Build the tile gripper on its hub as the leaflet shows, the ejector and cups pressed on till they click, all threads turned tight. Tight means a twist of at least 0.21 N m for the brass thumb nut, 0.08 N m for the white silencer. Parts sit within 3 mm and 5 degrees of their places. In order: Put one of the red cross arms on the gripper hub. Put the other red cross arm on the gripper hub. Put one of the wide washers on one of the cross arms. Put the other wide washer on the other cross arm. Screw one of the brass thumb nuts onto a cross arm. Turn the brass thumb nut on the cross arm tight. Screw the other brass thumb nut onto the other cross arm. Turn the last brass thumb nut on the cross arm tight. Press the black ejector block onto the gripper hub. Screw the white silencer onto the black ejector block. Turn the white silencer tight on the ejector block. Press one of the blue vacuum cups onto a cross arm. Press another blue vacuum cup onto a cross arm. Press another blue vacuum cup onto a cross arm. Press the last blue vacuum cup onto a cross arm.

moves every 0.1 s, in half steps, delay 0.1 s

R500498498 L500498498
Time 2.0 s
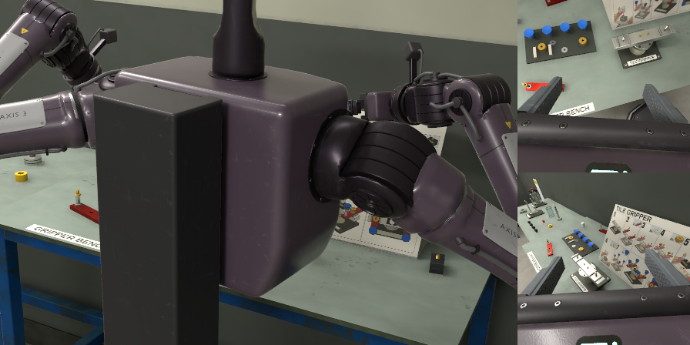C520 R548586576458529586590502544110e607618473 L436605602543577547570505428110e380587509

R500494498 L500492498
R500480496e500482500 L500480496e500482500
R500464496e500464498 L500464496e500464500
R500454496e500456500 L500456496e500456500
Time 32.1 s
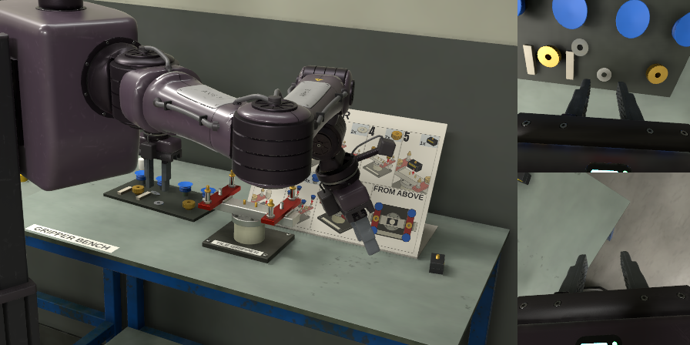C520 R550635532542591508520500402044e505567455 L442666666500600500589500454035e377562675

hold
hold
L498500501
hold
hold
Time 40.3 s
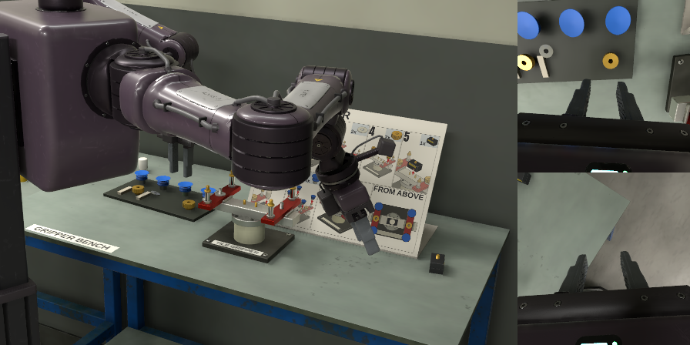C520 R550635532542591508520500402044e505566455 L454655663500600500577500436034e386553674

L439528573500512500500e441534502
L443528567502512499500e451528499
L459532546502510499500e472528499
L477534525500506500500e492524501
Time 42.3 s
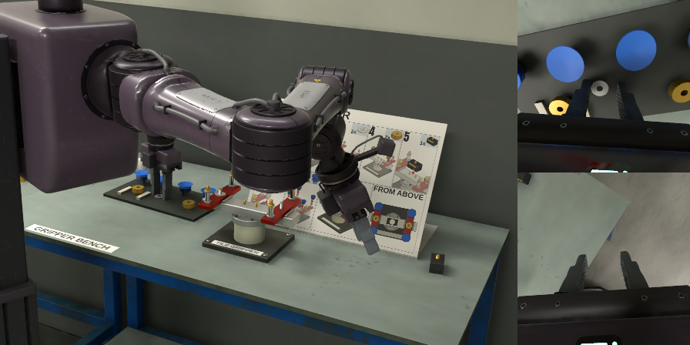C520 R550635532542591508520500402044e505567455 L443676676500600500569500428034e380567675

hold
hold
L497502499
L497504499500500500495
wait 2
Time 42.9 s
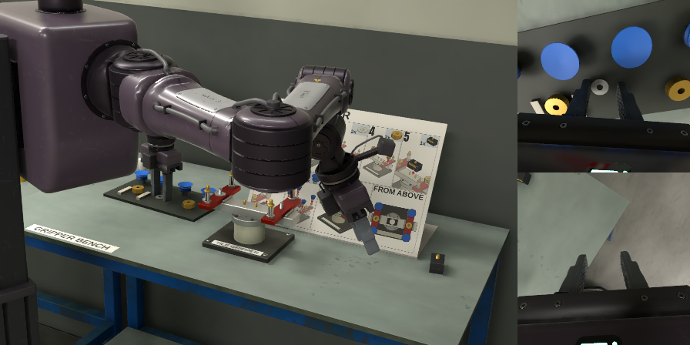C520 R550634532542591508520500402044e505567455 L443676676500600500569500428034e380567675

hold
L497502499500498500495
hold
L497502499500500500495
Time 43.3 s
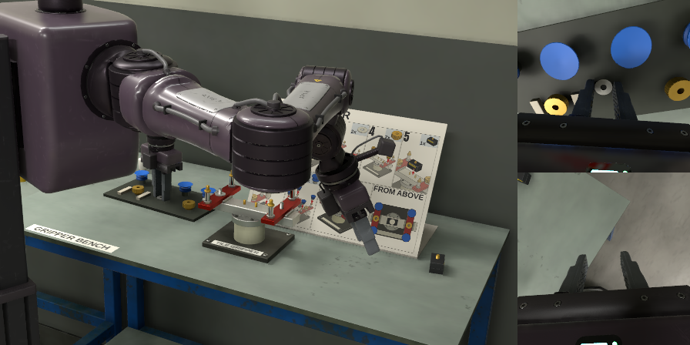C520 R550635532542591508520500402044e506567456 L443676676500600500570500428024e380567675

hold
L497502499500500500495
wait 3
L497494499
L497480499
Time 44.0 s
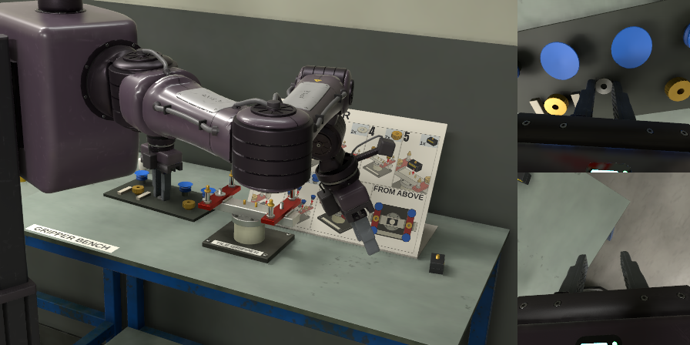C520 R550635532542591508520500402044e505567455 L443676675500600500570500428022e380567675

L501452496
L502428487500502500500
L509420467
L518424445
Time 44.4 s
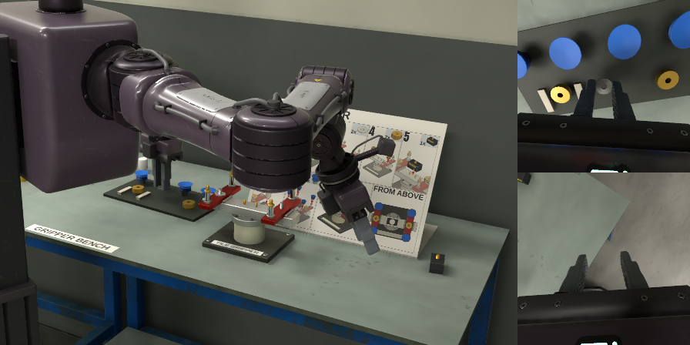C520 R550634532542591508520500402044e505567455 L444664673501600500569500428021e377563675

L529444426e537476502
L535466413499502503500e556480503
L542478409e570488500
L546482409500502500500e576480498
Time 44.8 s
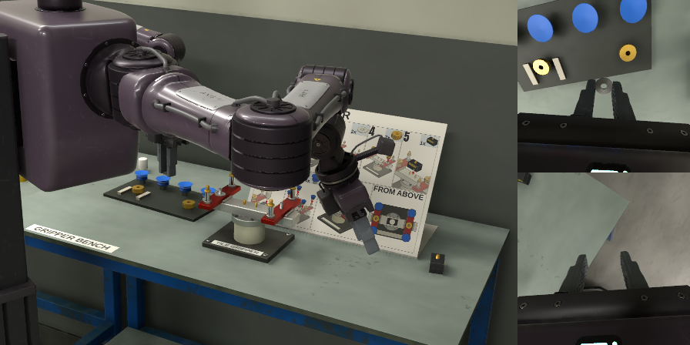C520 R550634532542591508519500402044e506567456 L451653657499600500568501427021e387559675

L554480415e590470489
L563480420e594470483
L571482430e600468471
L580478439499502498500e597470463
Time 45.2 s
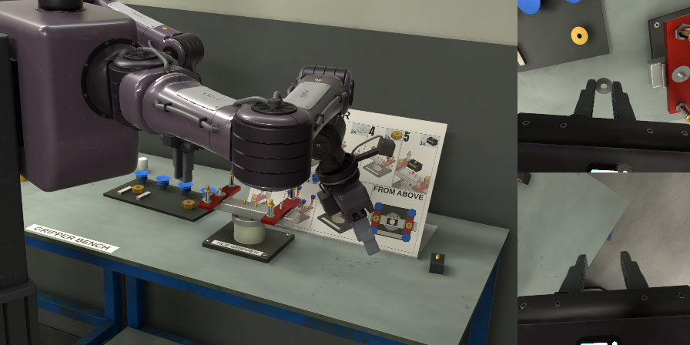C520 R550635532542591508520500402044e505567455 L464649639500600500568501427021e408552671

L584478449e591484459
L585478453e584492457
L586480454500502500500
L588478454e580482439
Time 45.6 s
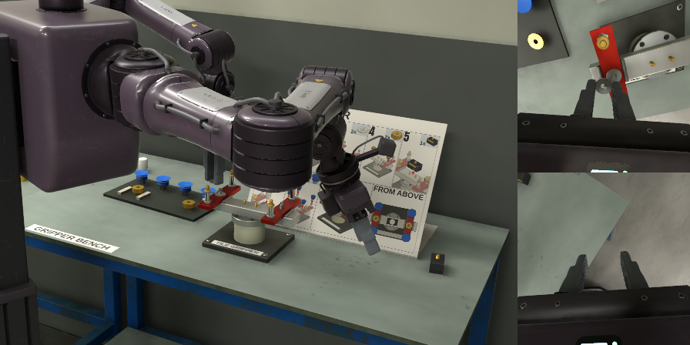C520 R550635532542591508519500402044e505567455 L483645627500600500567501426021e427549661

L588478454499502498500e575476431
L588478456e570486428
L588482456
L583490458
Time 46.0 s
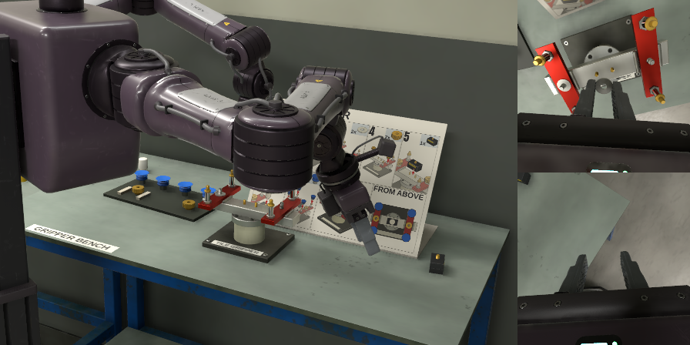C520 R550635532542591508519500402044e505567455 L503640617500600500566501425021e442546646

L561520468499502498500
L534546482
L513544493
L501526502
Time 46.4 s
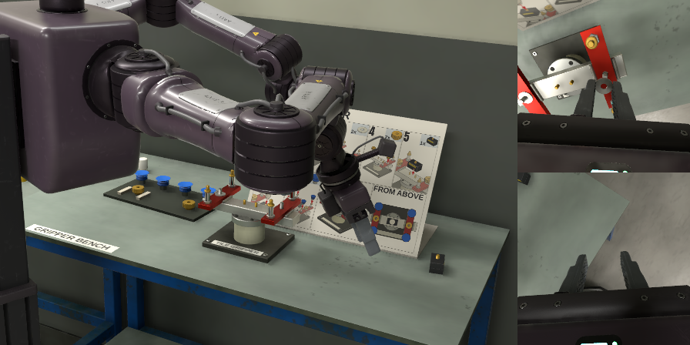C520 R550635532542591508519500402044e506567456 L516646611500600500566500425021e450551637

L496510501
hold
hold
hold
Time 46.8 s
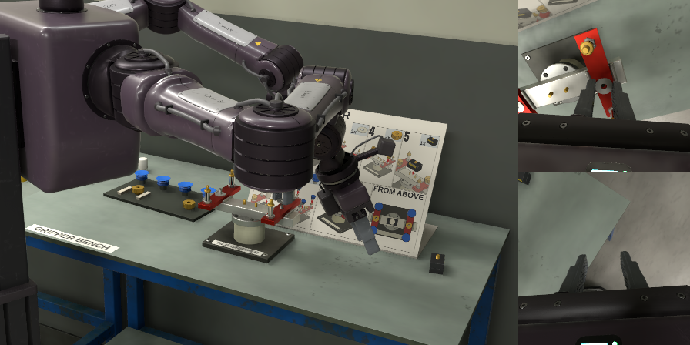C520 R550635532542591508520500402044e506567456 L516648611500600500566500425021e450552637

hold
hold
L494498502
L494498502
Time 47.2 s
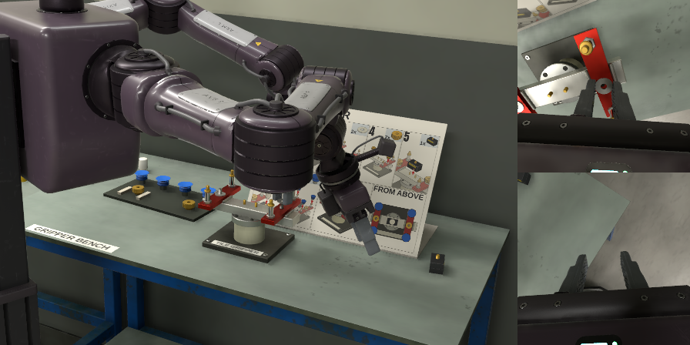C520 R550635532542591508519500402044e506567456 L516649611500600500566500425021e450552637

hold
L496498501
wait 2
L496500501
L496502501501502502500
L496504501
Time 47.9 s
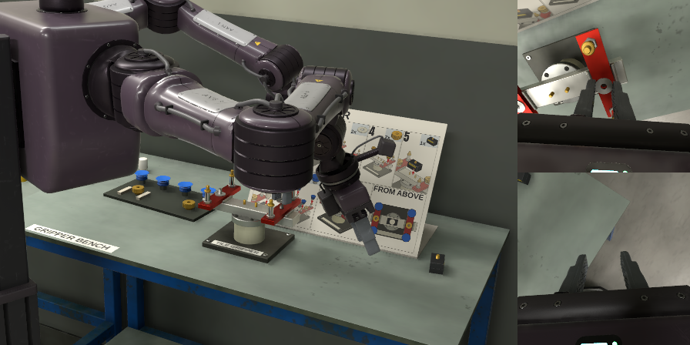C520 R550635532542591508520500402044e506567456 L515649611500600500565500424021e450552637

L496504499
L496506499
L496506501
hold
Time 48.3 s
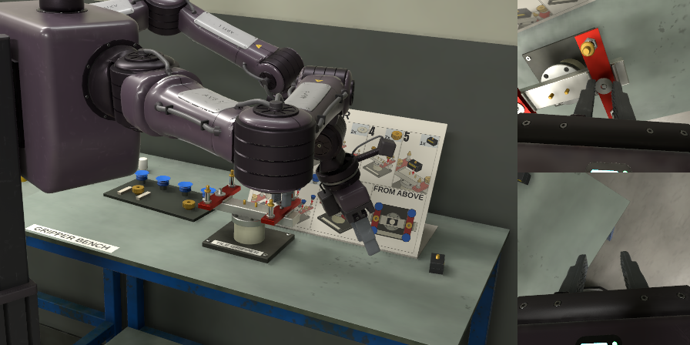C520 R550635532542591508519500402044e506567456 L515650611499600500565501424021e451553637

hold
hold
L496504499
L496512499
L496512499
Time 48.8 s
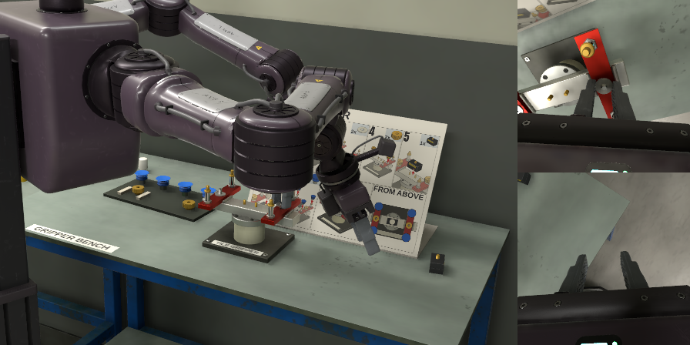C520 R550635532542591508520500402044e506567456 L515652611499600500565501424021e451554637

L498506501
hold
hold
L496500499499500498513
hold
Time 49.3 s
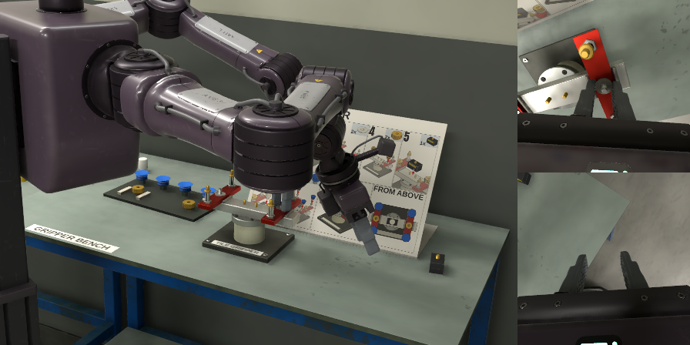C520 R550635532542591508520500402044e506567456 L515653611499600500565501424021e451555637

L496500499500500500500
hold
hold
hold
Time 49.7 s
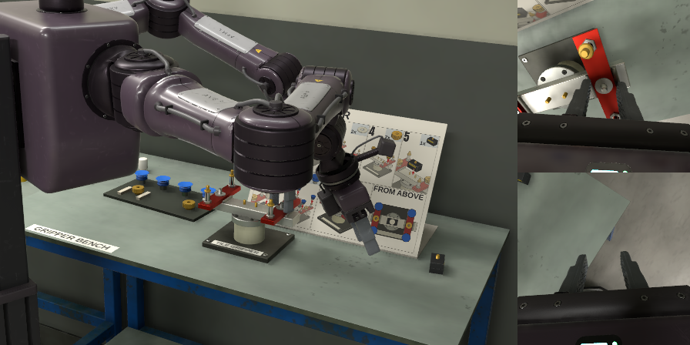C520 R550635532542591508520500402044e506567456 L515653611500600500565500424035e451555637

L496494501
L496486501
L496466501500494500507
L492444501500482500500
L481434507500472500500
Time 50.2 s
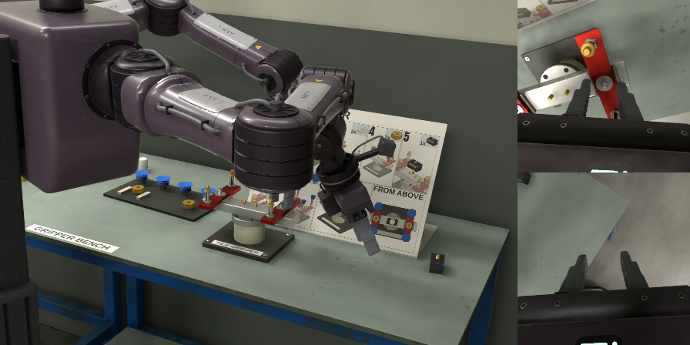C520 R550635532542591508520500402044e506567456 L515648612500600500568500426034e449551638

L467440514500466500500e477458519
L452458521500464500500e466456529
L436480529500464500500
L422500537500464500500
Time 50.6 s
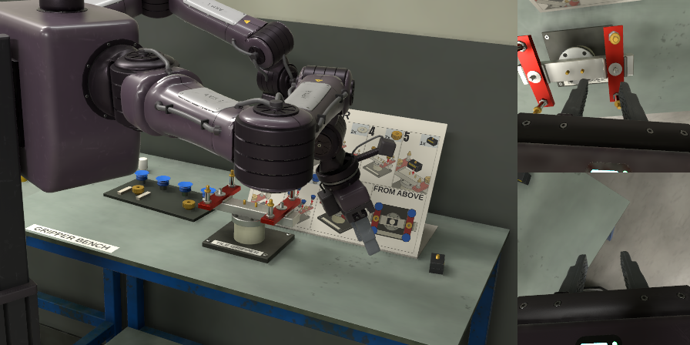C520 R550635532542591508520500402044e506567456 L507637615500600500584500446041e441544647

L413514542500466500500
L407522542500466500500
L406526540500466500500
L407526542500466500500e431502546
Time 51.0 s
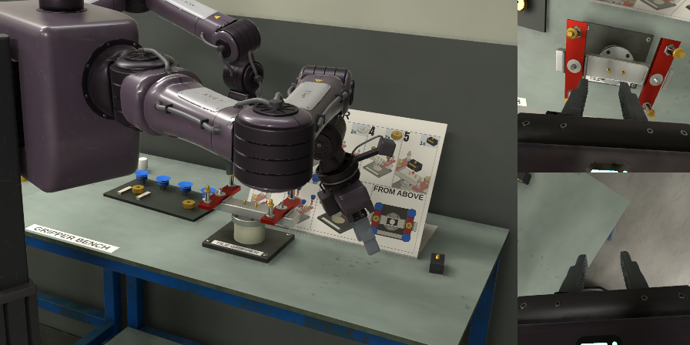C520 R550635532542591508520500402044e505567456 L488640624500600500596500471041e426547661

L407524542499466503500e430490536
L407522544499466503500e424500536
L408524546500466500500e417514536
L412524551500464500500e412520534
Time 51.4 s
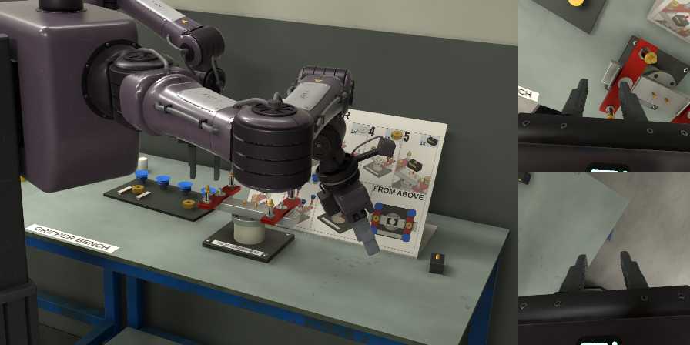C520 R550635532542591508520500402044e505567455 L468646633500600500600500496041e408547670

L416526556500464500500
L420524563500466500500
L427522569500466500500
L433522573501464502500
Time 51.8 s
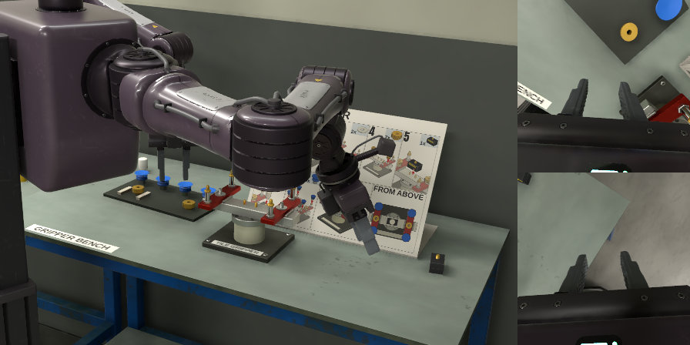C520 R550635532542591508520500402044e505567455 L451651646500600500597500524041e386553674

L437524578501464502500
L441522583500466500500
L444520588500466500500
L448520587502466499500
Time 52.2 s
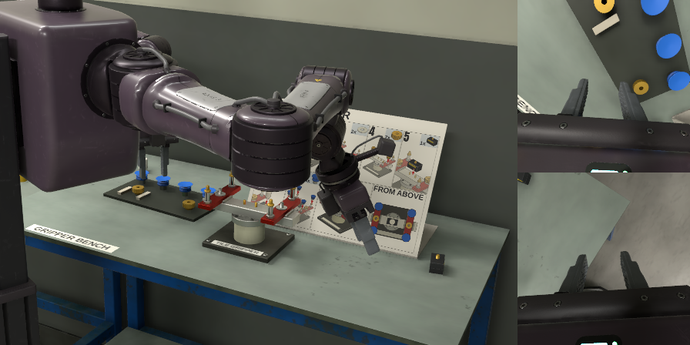C520 R550635532542591508520500402044e505567455 L438656664500600500587500549041e369558673

L450520586502466499500
L459524570501468502500
L474530541501476502500
L487524517502486499500
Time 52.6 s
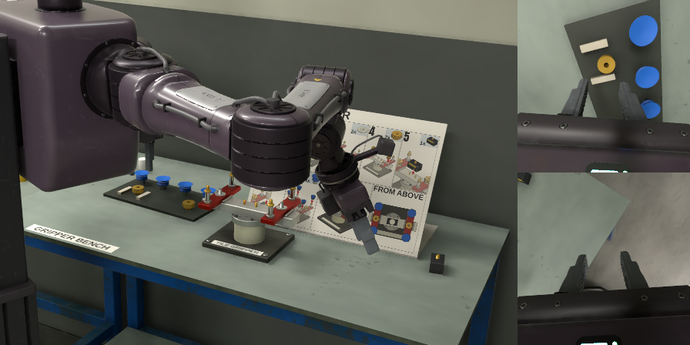C520 R550634532542591508520500402044e505567455 L428662681500600500573501569041e362562671

L496510506502494499500
hold
hold
hold
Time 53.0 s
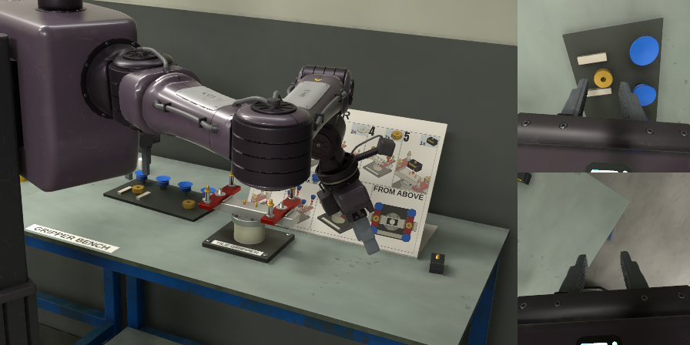C520 R550634532542591508520500402044e505567455 L427664682500600500570500572041e362562671

hold
hold
L501498497
hold
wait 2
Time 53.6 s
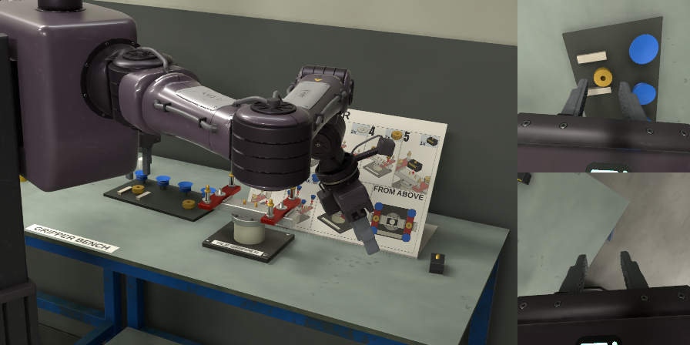C520 R550634532542591508520500402044e505567455 L428664682500600500570500572041e362562671

L499524496e508516504
L497546497497500499500e510524505
L497548499e515522507
L500536500
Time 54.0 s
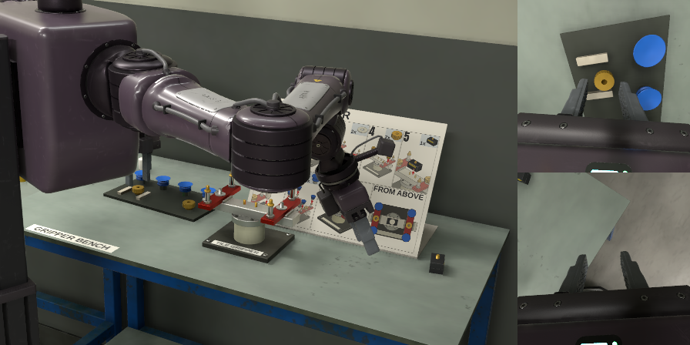C520 R550634532542591508520500402044e505567455 L427671682500600499570501572041e364566672

L499520498
hold
hold
L497498499502500499460
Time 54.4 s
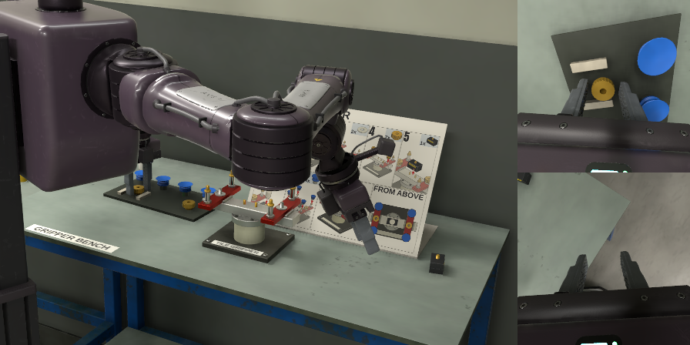C520 R550635532542591508520500402044e505567455 L428675682500600499570501572041e365567672

L497500499500500500460
L497500499500500500460
hold
hold
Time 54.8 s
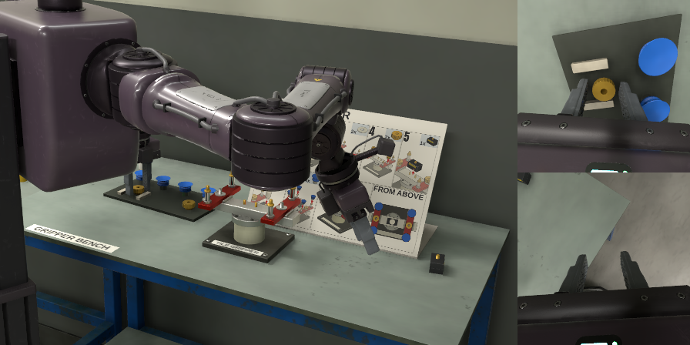C520 R550634532542591508520500402044e505567455 L427675682500600500570500571038e364567672

L499498498500500500470
hold
hold
hold
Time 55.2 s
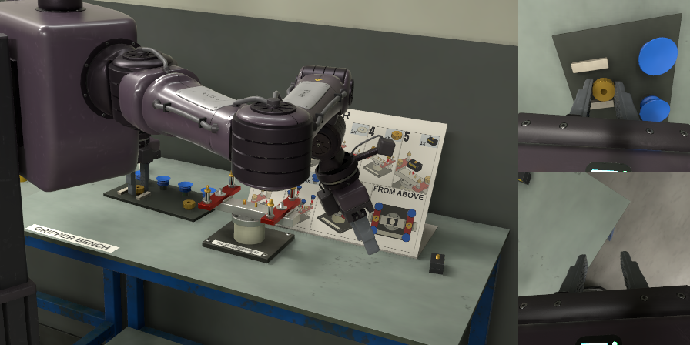C520 R550634532542591508520500402044e505567455 L427675682500600500570500571028e365567672

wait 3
L497492499
L501482497500496500500
L514466485500486500500
L530452470500476500500
L548452451500470500500
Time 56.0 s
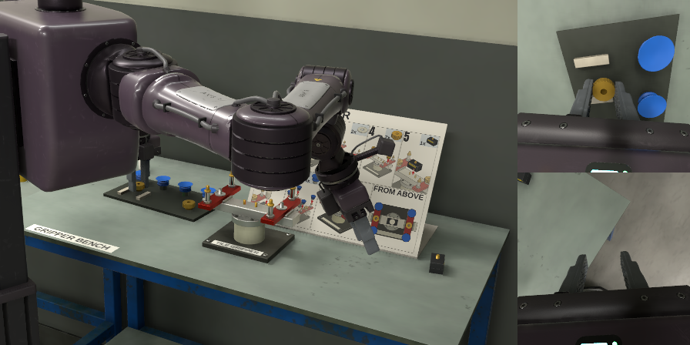C520 R550634532542591508520500402044e505567455 L430669680500600500564500576028e365565672

L564460435500466500500
L570464428500464500500e571488513
L569464426500464500500e576484511
L570462428500464500500e581486507
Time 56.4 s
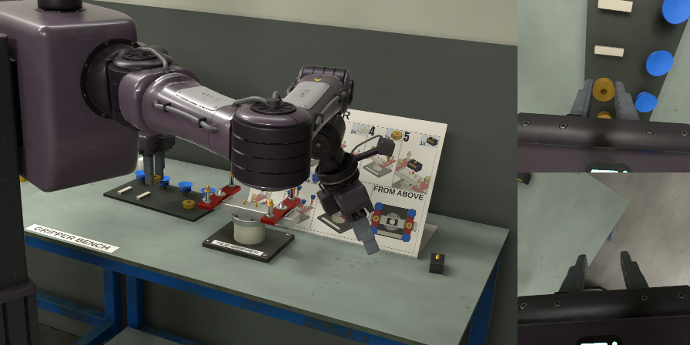C520 R550635532542591508519500402044e506567456 L444661666500600500543500591028e378563675

L568462429498462501500e584488502
Re503500503 L567464427498462501500e590480495
L570464428500464500500e597460486
L570462428500464500500e600448477
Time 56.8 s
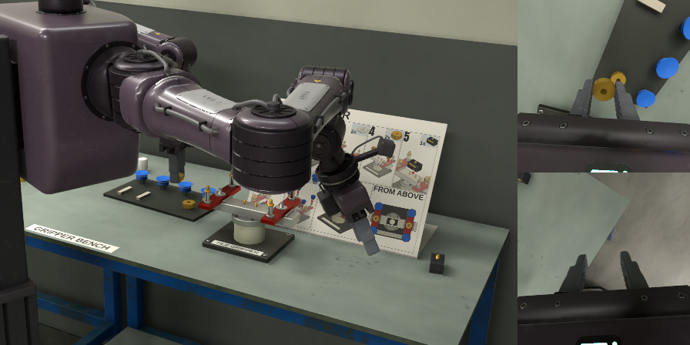C520 R550634532542591508520500402044e505567455 L459653650500600500516500599028e398557674

L568464429500464500500e595450468
L569462431499464498500e587462464
L565466432499464498500e583466458
L551484446499466498500e566480464
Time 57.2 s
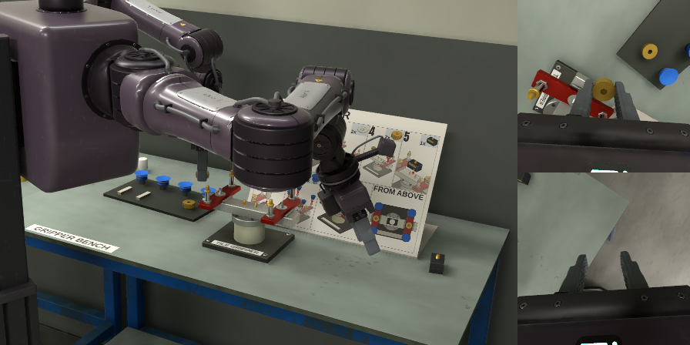C520 R550635532542591508520500402044e505567455 L475645635500600500488500599028e417548666

L533506463500472500500
L517516481497484499500
L503516497499494498500
L497510503
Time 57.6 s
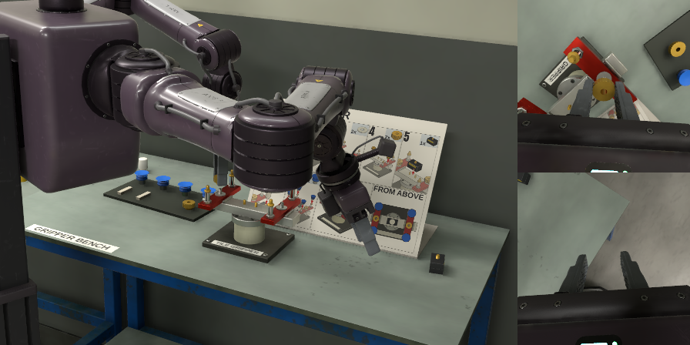C520 R550635532542591508519500402044e506567456 L482646628500600500472500596028e423549663

L496502501500500500500
hold
hold
hold
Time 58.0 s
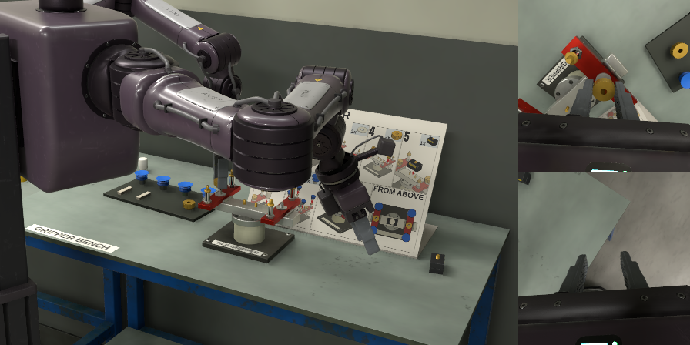C520 R550635532542591508520500402044e505567455 L482647628500600500472500596028e424549663

hold
hold
L494500502
hold
hold
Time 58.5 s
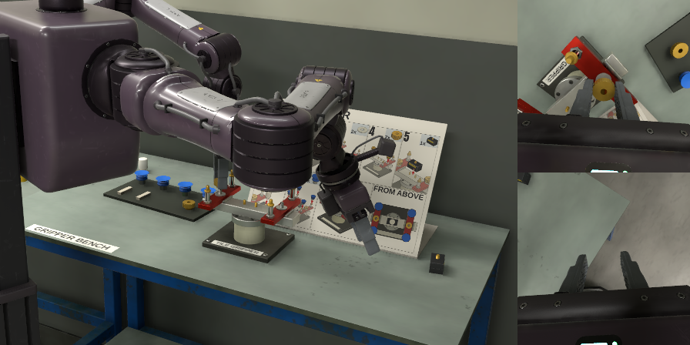C520 R550635532542591508520500402044e505567455 L482647628500600500472500596028e423549664

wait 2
L497500499
L497502499
L497504499
L498506501
L498506501
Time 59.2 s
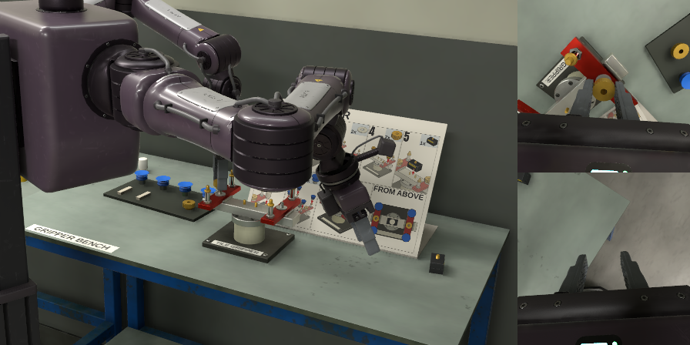C520 R550635532542591508520500402044e505567455 L482648628500600500472500596028e424550663

hold
hold
hold
L496502499
L496506501500508500500
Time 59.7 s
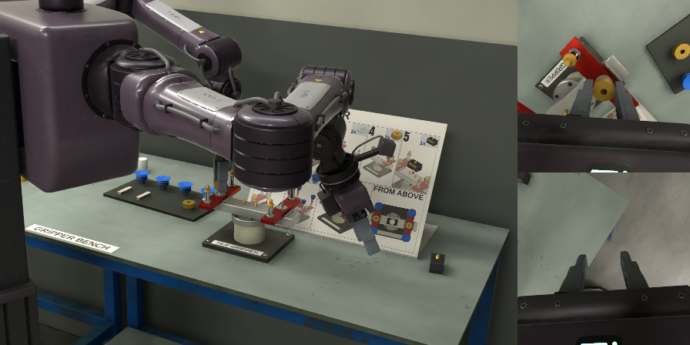C520 R550635532542591508520500402044e505567455 L482649628500600500472500596028e424551663

L498504501500544500500
L497500499500582500500e507480491
L497500499499600498500
L497500499500604500500e508474487
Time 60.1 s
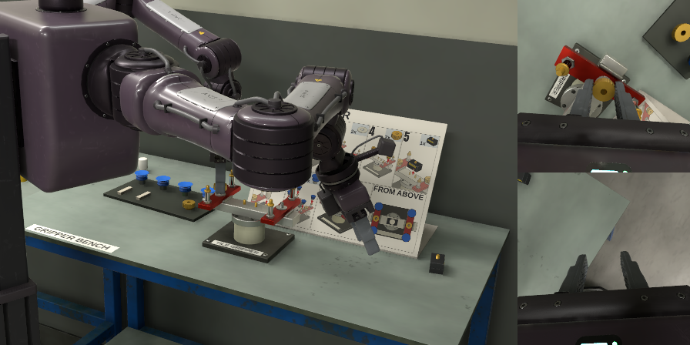C520 R550634532542591508520500402044e505566455 L482650628500600500514500599028e425547662

L497500499500604500500
L497500499500604500500e508476487
L497500499500602500500
L497500499500602500500e509474484
